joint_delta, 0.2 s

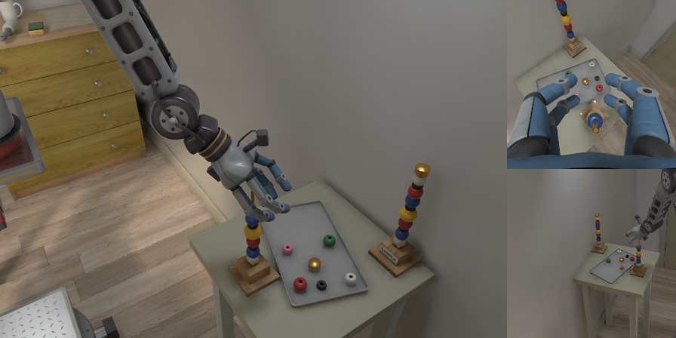R joints 51 40 115 -24 -19 105, 641 -496 230, 53 -44 -73, -64 -77 -1, 40, tips 18 -28 147, 18 28 147, -18 28 146, -18 -28 146. Torso joints 552. Camera 297 -957 761, 42 66 -62, 84 -54 0

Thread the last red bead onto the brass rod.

R515512440232517704501t500500500i500500500m500500500r500500500
